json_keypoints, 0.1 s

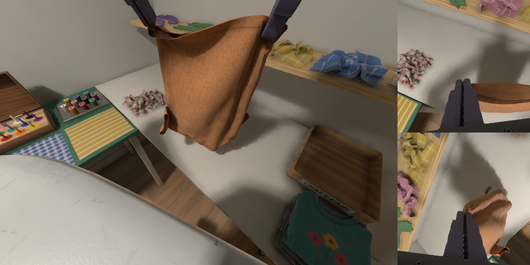R 436 31 1230, 53 16 -83, -84 -2 -54, 3. L 428 275 1230, 57 1 -82, 17 -98 10, 2. Base. Head 24 49. Camera 141 32 1281, 60 26 -76, 41 -91 0
{"right": {"points": [371.8, 12.5, 1329.5, 445.5, 31.4, 1236.1, 426.5, 30.9, 1223.7]}, "left": {"points": [358.9, 273.3, 1327.9, 429.5, 264.2, 1230.7, 425.8, 285.9, 1228.5]}, "base": [0.0, 0.0, 0.000], "head": [0.418, 0.860]}

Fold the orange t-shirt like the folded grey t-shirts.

{"right": {"points": [371.8, 10.0, 1329.5, 444.5, 29.2, 1235.5, 427.3, 28.7, 1224.3]}, "left": {"points": [359.8, 271.2, 1328.0, 430.2, 263.5, 1230.6, 426.8, 283.1, 1228.6]}, "base": [0.0, 0.0, -0.003]}
